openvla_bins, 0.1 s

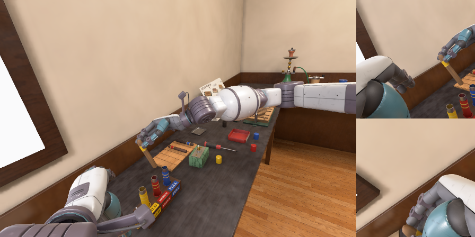R -129 91 634, -64 66 -40, -57 -5 82, 14, tips 21 41 153, 34 76 155, 9 76 154. L -149 200 402, 10 62 78, 52 64 -57, 119, tips 22 14 152, 30 -130 154, 6 -130 154. Base. Camera 592, -10 -91 -40

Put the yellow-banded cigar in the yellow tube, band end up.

127 131 119 125 116 135 1 128 128 128 128 128 128 128 128 128 128 128 128 128 128 128 255 128 128 128 128 128 128 128 128 128 128 128 128
